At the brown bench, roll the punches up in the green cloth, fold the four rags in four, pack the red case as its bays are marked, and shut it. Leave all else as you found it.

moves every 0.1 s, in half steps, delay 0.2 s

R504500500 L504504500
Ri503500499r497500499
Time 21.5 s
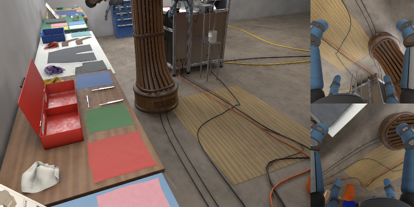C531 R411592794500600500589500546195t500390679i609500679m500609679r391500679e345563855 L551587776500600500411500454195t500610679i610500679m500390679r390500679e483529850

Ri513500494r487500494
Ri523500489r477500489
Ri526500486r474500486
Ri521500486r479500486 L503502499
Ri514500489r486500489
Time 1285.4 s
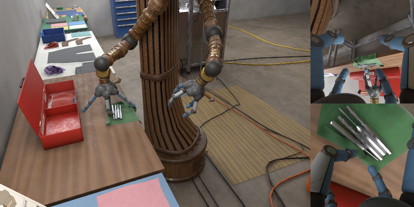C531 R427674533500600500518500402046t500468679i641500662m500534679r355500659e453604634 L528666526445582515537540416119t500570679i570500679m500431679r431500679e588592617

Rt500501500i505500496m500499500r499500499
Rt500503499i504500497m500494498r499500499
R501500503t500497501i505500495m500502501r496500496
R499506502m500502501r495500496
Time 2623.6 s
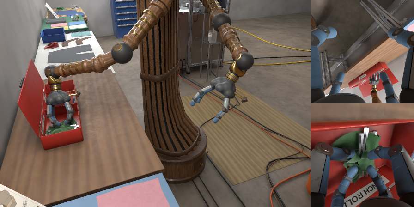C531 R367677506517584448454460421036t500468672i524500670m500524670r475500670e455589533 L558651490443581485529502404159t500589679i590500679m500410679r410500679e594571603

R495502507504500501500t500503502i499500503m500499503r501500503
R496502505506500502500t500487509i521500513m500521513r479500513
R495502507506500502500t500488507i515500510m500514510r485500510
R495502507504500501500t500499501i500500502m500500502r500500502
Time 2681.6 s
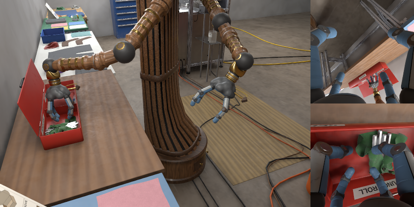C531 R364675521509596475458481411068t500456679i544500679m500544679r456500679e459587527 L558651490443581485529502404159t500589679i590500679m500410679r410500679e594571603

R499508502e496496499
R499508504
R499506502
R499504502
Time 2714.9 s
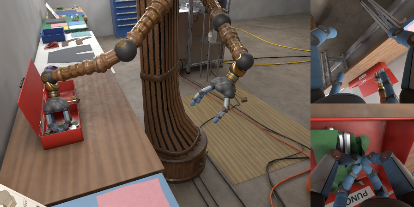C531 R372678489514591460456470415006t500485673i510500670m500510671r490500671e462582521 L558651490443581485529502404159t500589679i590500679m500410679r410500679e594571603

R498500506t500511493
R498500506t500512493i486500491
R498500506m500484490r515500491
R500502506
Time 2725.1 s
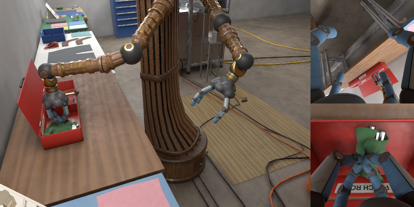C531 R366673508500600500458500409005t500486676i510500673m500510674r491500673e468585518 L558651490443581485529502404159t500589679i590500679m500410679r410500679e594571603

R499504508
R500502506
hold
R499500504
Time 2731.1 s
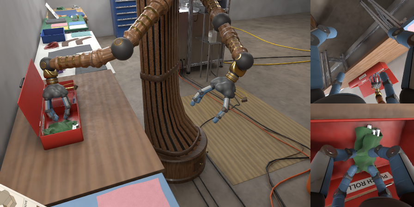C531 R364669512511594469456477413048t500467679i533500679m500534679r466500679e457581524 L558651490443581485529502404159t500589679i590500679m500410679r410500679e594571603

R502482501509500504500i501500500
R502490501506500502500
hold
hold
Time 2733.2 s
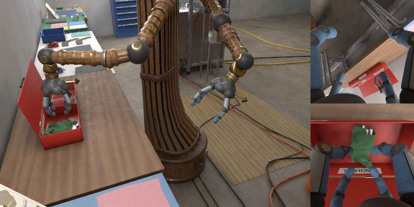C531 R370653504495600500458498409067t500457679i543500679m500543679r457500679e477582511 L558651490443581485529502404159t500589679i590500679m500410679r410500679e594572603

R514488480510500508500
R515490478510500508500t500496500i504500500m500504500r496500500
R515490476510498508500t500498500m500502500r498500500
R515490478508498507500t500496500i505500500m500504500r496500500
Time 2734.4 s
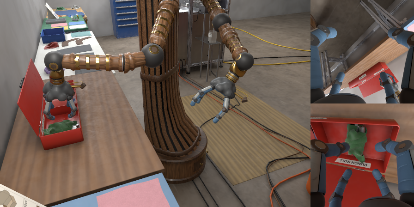C531 R379646488478595520459509409089t500446679i555500679m500554679r446500679e493585506 L558651490443581485529502404159t500589679i590500679m500410679r410500679e594572603

R515490478508500507500t500497500
R509492488505500504500i503500500
R503496499
hold
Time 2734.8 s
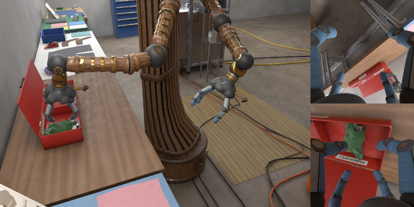C531 R382644484473593525459512410098t500441679i559500679m500559679r441500679e497585505 L558651490443581485529502404159t500589679i590500679m500410679r410500679e594572603

hold
R492504516495500496500t500501500i499500500m500498500r502500500
R483508528490500492500t500504500i494500499m500493499r507500499
R480510535488502491500t500502500i497500500m500497500r503500500
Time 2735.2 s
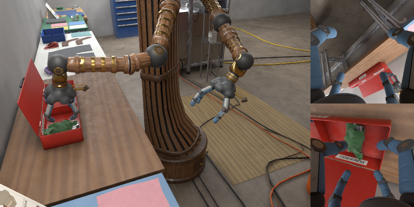C531 R382644483473593525459513410099t500441679i560500679m500560679r440500679e498585505 L558651490443581485529502404159t500589679i590500679m500410679r410500679e594572603

R480510535489502489500t500504499i494500499m500494499r506500499
R481512533489500489500t500509498i488500497m500488497r512500497
R482512532489500489500t500501500i499500500m500499500r501500500
R482512532490502492500t500503500i496500500m500496500r504500500
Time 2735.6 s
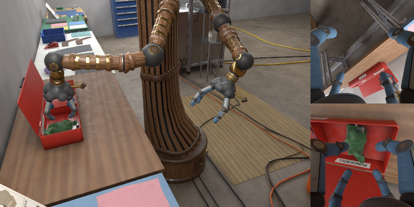C531 R378646490480596518459508409089t500445678i554500678m500554678r446500679e493585506 L558651490443581485529502404159t500589679i590500679m500410679r410500679e594572603

R481510533490502492500t500500501i502500501m500503501r497500501
R481510533489502489500t500502500i497500500m500497500r503500500
R481510533489502489500t500500501i500500501m500500501r500500501e463486503
R481510533488500491500t500502500i498500500m500498500r503500500e464486504
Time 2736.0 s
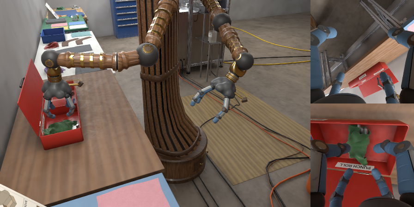C531 R374649496486598511459504409082t500449678i550500678m500550678r450500678e487584508 L558651490443581485529502404159t500589679i590500679m500410679r410500679e594571603

R482510532488500491500t500506499i492500498m500492498r508500498
R485514529490500492500t500501500i499500500m500499500r501500500
R488516521489500494500t500503499i496500499m500495499r505500499
R490516522488500493500t500499500i503500501m500503501r496500501
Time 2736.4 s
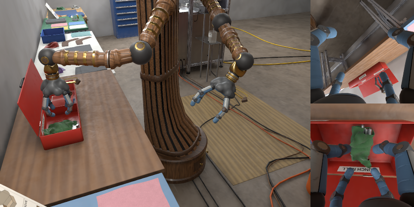C531 R371652502493600502458499409073t500452678i545500677m500545677r455500678e480582509 L558651490443581485529502404159t500589679i590500679m500410679r410500679e595572603

R490516520488500493500t500501501i501500501m500502501r498500501
R490516522489500494500t500501500i498500500m500498500r502500500
R490516522488500493500t500500501i500500501m500500501r500500501
R490516522488500493500t500502500i498500500m500498500r503500500
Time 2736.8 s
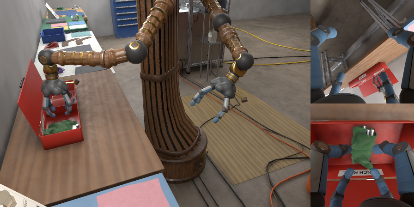C531 R369656506498600494458494409074t500452679i547500678m500547678r453500679e474582512 L558651490443581485529502404159t500589679i590500679m500410679r410500679e594572603

R490516520488500493500t500501500i500500501m500501500r499500500
R490516522488500493500
R490518522489500494500r501500500
R489518519489500494500t500503499i495500499m500495499r505500499
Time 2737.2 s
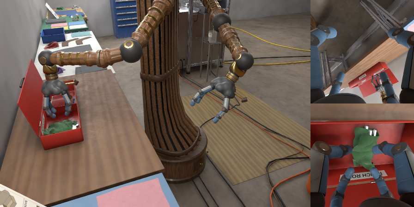C531 R367660510504599485458488410072t500454679i545500679m500545678r455500679e469582515 L558651490443581485529502404159t500589679i590500679m500410679r410500679e594571603

R490516520488500493500t500501500i499500499m500499500r501500500
R494516517486500493500t500502500i496500499m500497500r503500500
R496516511487500495500t500499501i502500501m500502501r498500501
R498510506491500496500i502500501
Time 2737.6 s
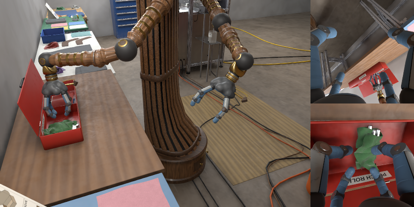C531 R365664513509597477457482411068t500456678i543500678m500543678r457500678e462581520 L558651490443581485529502404159t500589679i590500679m500410679r410500679e594571603

R501502503496500499500
hold
Rr499500500
R499500504
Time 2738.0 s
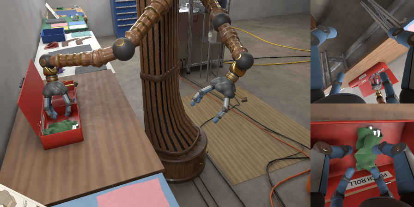C531 R365666514511595472457479412070t500455679i544500679m500545679r456500679e459582522 L558651490443581485529502404159t500589679i590500679m500410679r410500679e594571603

R498508506494500498500
R497516507487500495500
R496518509483500494500
R496516509485500494500e473494522
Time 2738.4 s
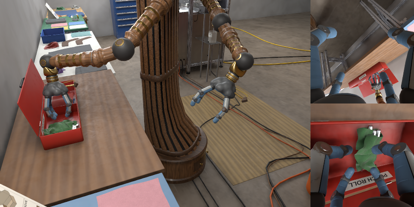C531 R365667514512594469457477413070t500455679i545500679m500545679r455500679e459582523 L558651490443581485529502404159t500589679i590500679m500410679r410500679e594571603

R497518507485500494500
R498518506485500494500
R500514506491500496500
R500508504494500500500
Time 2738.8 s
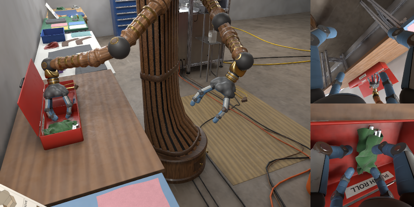C531 R364672515516590459456469416070t500455679i545500679m500545679r455500679e453581528 L558651490443581485529502404159t500589679i590500679m500410679r410500679e594571603

R502506501
R502508501498500499500
R500508500
R499508502498502499500
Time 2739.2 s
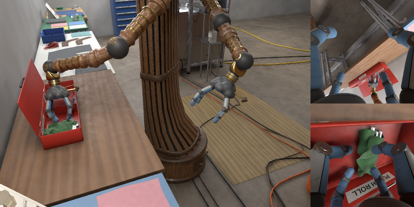C531 R365674515517588455455466417070t500455679i545500679m500545679r455500679e451582530 L558651490443581485529502404159t500589679i590500679m500410679r410500679e594571603

R499506502496500499500
R499506502496500499500
R500502500
R504500495498500499500
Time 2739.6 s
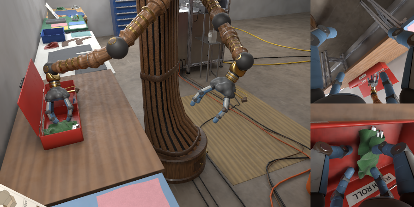C531 R364676514518587453455465418070t500455679i545500679m500545679r455500679e450583532 L558651490443581485529502404159t500589679i590500679m500410679r410500679e594571603

R505498493496500499500
R505498493496500499500
R502498494
R502498494496500499500
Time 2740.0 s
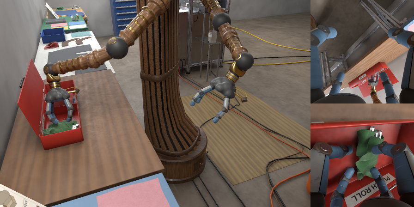C531 R365676513518586452454464419070t500455679i545500679m500545679r455500679e450583532 L558651490443581485529502404159t500589679i590500679m500410679r410500679e594571603

R502498494
R504498495496500499500
R504496495
R502498494496500499500
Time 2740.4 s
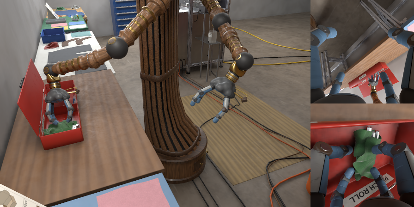C531 R366676511519585450454462419070t500455679i545500679m500545679r455500679e450583532 L558651490443581485529502404159t500589679i590500679m500410679r410500679e594571603

R502498494
R501498496496500499500
hold
R501498503
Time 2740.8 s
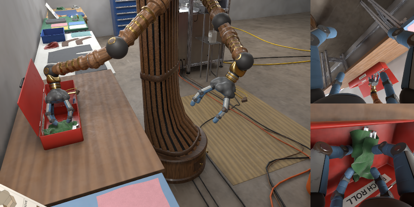C531 R366676509519583448454461420070t500455679i545500679m500545679r455500679e450583532 L558651490443581485529502404159t500589679i590500679m500410679r410500679e594571603

R501498503
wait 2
R500498500
R501498496
R504498495
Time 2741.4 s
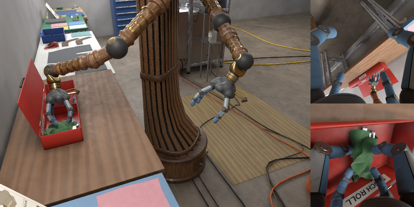C531 R367676509520583447454461421070t500455679i545500679m500545679r455500679e450582532 L558651490443581485529502404159t500589679i590500679m500410679r410500679e594571603

R503498497
R503498497
R501498496
R501498496
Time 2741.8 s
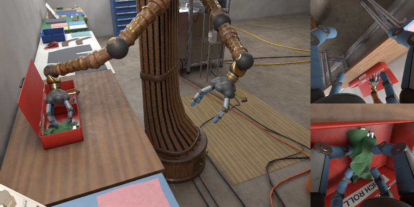C531 R367676507520583447454461421070t500455679i545500679m500545679r455500679e450582532 L558651490443581485529502404159t500589679i590500679m500410679r410500679e594571603

R501498496
R501498496
R504498495
R504500495
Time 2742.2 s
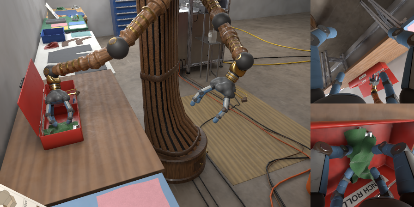C531 R367676506520583447454461421070t500455679i545500679m500545679r455500679e451582531 L558651490443581485529502404159t500589679i590500679m500410679r410500679e594571603

R504500495t500501500
R502500494
R503498493
Rt500502499
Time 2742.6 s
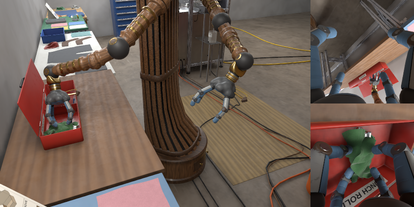C531 R368676505520583448454461421071t500454679i545500679m500545679r455500679e452582530 L558651490443581485529502404159t500589679i590500679m500410679r410500679e594571603

Rr501501499
hold
hold
hold
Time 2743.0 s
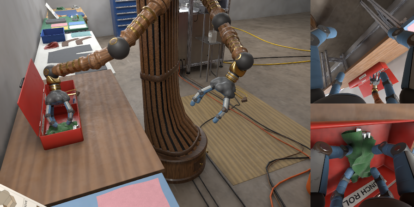C531 R368676504520583448454461420070t500455679i545500679m500545679r455500679e452582530 L558651490443581485529502404159t500589679i590500679m500410679r410500679e594571603

R500498500
R500496500e497494497
R501494498e498492495
R503494499r501501501
R502494501
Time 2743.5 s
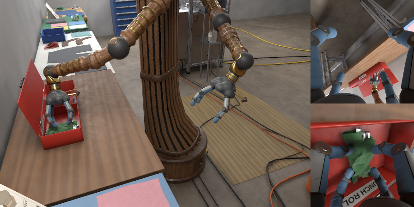C531 R368675504520583448454461421070t500456678i545500679m500545679r455500678e452582529 L558651490443581485529502404159t500589679i590500679m500410679r410500679e594571603

R499494502t500500501
R500494500
R500494500
R501494498
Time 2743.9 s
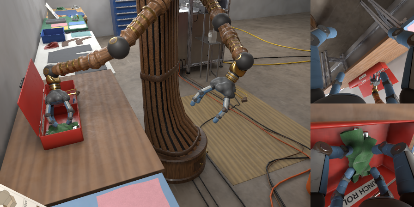C531 R369674503520583448454461421069t500456679i545500679m500545679r455500679e452581528 L558651490443581485529502404159t500589679i590500679m500410679r410500679e594572603

R501494498r499499500
R503494499
R503494499
R501494498
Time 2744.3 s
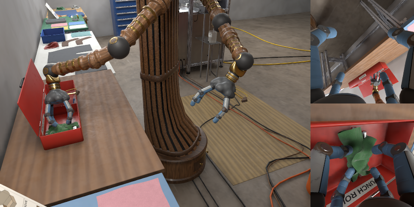C531 R369673503520583447454461421070t500456679i545500679m500545679r456501679e453581528 L558651490443581485529502404159t500589679i590500679m500410679r410500679e594572603

R501494496
R501496496
R503496497
R503496499
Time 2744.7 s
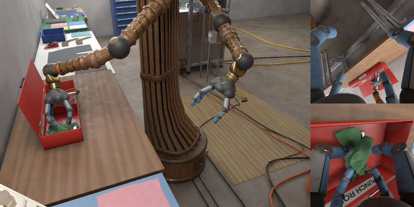C531 R369672502520583447454461421070t500456679i545500679m500545679r455500679e453581527 L558651490443581485529502404159t500589679i590500679m500410679r410500679e594572603

R501496496
R501496496
R501498496
R503498499
